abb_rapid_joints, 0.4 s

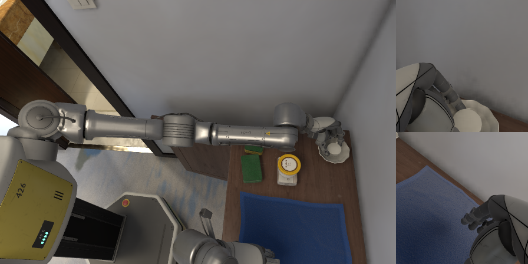R joints 83 37 -75 90 -126 75 -105, 670 -12 914, 0 0 -100, 100 0 0, 104, tips 9 -10 133, 25 112 135, 7 113 135, -11 113 131. L joints 57 21 -6 35 16 -42 60, 932 363 838, 40 -41 -82, -73 -68 -2, 25, tips 13 -19 134, 16 -72 135, 7 -49 67, -11 -47 60. Torso joints 674. Camera 685 -45 1698, -24 44 -86, 97 15 -19
T_ROB_R: MoveAbsJ [83.3,37.2,-75.3,90.3,-126.1,74.6,-104.7], vmax, fine, tool0;
T_ROB_R: g_MoveTo 103.7;
T_ROB_R: Set_thumb [8.8,-9.9,133.1];
T_ROB_R: Set_index [24.9,112.2,134.9];
T_ROB_R: Set_middle [6.5,112.7,135.3];
T_ROB_R: Set_ring [-11.4,113.1,131.4];
T_ROB_L: MoveAbsJ [57.0,20.8,-6.0,35.3,15.6,-42.3,59.5], vmax, fine, tool0;
T_ROB_L: g_MoveTo 24.8;
T_ROB_L: Set_thumb [13.4,-19.3,134.1];
T_ROB_L: Set_index [16.3,-72.0,135.5];
T_ROB_L: Set_middle [6.8,-48.5,67.4];
T_ROB_L: Set_ring [-11.0,-46.8,60.3];
Set_torso [674.2];

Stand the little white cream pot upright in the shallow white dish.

T_ROB_L: MoveAbsJ [57.7,20.7,-6.4,32.6,16.0,-40.4,59.1], vmax, fine, tool0;
T_ROB_L: g_MoveTo 9.4;
T_ROB_L: Set_thumb [12.9,-35.3,131.1];
T_ROB_L: Set_index [18.3,-57.3,131.6];
T_ROB_L: Set_middle [6.8,-48.4,67.7];
T_ROB_L: Set_ring [-11.0,-46.5,60.2];
